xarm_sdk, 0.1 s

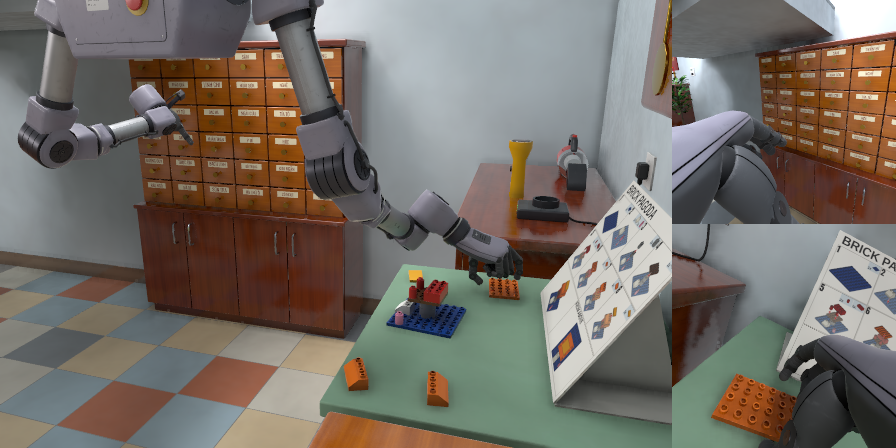R 413 -533 32, 23 -20 -95, 7 -97 23, 43, tips 15 7 120, 24 87 122, 5 43 74, -11 40 66, -27 38 59. L 511 436 294, 66 -9 -75, -46 -83 -30, 96, tips 15 12 123, 26 -105 124, 5 -106 125, -16 -106 122, -40 -102 103. Base. Camera -745 -730 496, 85 44 -29, 46 -89 -1
right.set_servo_cartesian([412.8, -532.6, 31.6, 166.6, -12.3, 7.3])
right.set_gripper_position(384)
right.move_thumb(15.2, 6.7, 120.4)
right.move_index(24.2, 86.7, 122.0)
right.move_middle(5.0, 43.4, 74.1)
right.move_ring(-11.3, 40.0, 65.8)
right.move_little(-27.1, 37.8, 59.4)
left.set_servo_cartesian([511.3, 436.2, 293.9, -157.8, -36.2, -42.7])
left.set_gripper_position(850)
left.move_thumb(15.0, 12.0, 123.1)
left.move_index(25.9, -105.4, 124.4)
left.move_middle(5.0, -106.2, 125.3)
left.move_ring(-16.1, -106.4, 121.7)
left.move_little(-39.7, -102.0, 103.2)
base.move(0.0, 0.0, 0.0)

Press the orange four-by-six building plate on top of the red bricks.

right.set_servo_cartesian([422.2, -541.0, 23.0, 173.3, -5.9, 6.2])
right.set_gripper_position(382)
right.move_thumb(15.4, 6.7, 120.1)
right.move_index(24.0, 86.6, 122.0)
right.move_middle(5.0, 43.5, 74.7)
right.move_ring(-11.3, 40.0, 65.2)
right.move_little(-27.1, 38.0, 59.3)
left.set_servo_cartesian([511.4, 436.3, 294.0, -157.8, -36.2, -42.7])
base.move(-0.1, -0.1, 0.0)
